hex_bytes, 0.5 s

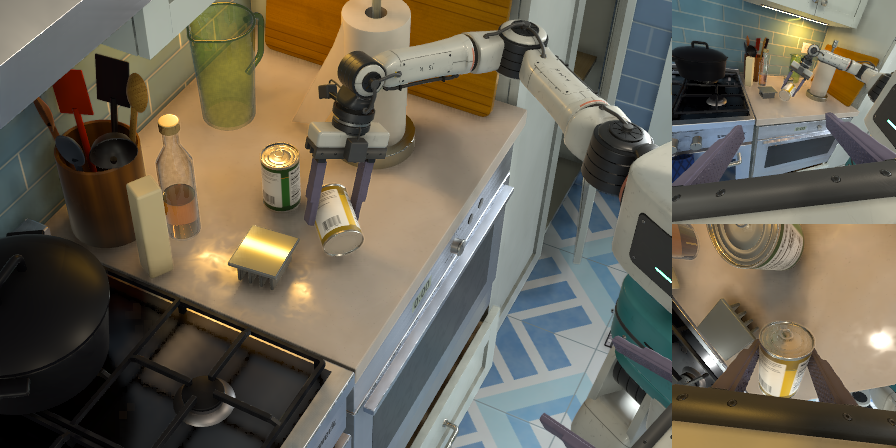R -13 1328 1373, -19 94 -30, 90 28 32, 70. L 314 1140 869, -56 28 78, 71 -33 63, 128. Camera 1399, 0 70 71, 100 0 0

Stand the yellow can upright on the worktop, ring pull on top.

76281C74494C96341488A800800800800800800000
